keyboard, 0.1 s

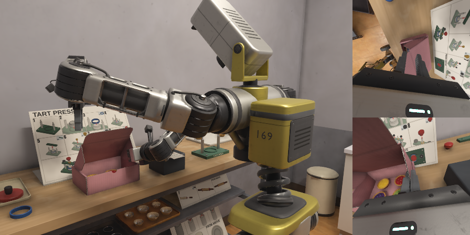R -180 336 1046, -61 31 73, 77 0 64, 1. L -339 195 925, -4 100 1, -20 -2 98, 24. Base. Camera 434, 0 18 98, 100 0 0

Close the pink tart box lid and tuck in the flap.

R> x1 L> d8 f3 w15 k3 q5 l2
